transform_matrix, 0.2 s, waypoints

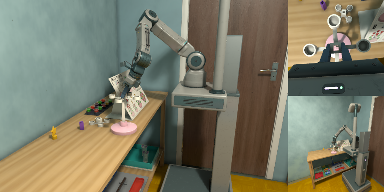R 407 345 209, 49 0 -87, -1 -100 -1, 25. Base. Camera -34 1408 525, 28 -92 -27, -96 -29 0
matrix: 0.873 -0.014 0.487 0.407 -0.015 -1.000 -0.001 0.345 0.487 -0.006 -0.874 0.209; gripper: 0.025
base: 0.000 0.000 0.000

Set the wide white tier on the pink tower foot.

matrix: 0.873 -0.019 0.487 0.416 -0.016 -1.000 -0.010 0.341 0.487 0.001 -0.874 0.183; gripper: 0.000
